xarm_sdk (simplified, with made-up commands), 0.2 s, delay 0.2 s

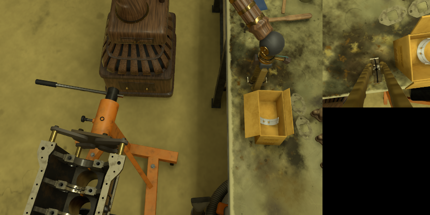R 630 678 26, 0 0 -100, 100 0 0, 27. Camera 1446 345 1508, -41 -7 -91, -6 100 -4
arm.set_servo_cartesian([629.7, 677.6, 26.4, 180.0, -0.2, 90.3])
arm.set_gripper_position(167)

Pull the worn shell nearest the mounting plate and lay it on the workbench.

arm.set_servo_cartesian([629.8, 677.9, 23.2, 179.9, -0.3, 90.3])
arm.set_gripper_position(3)
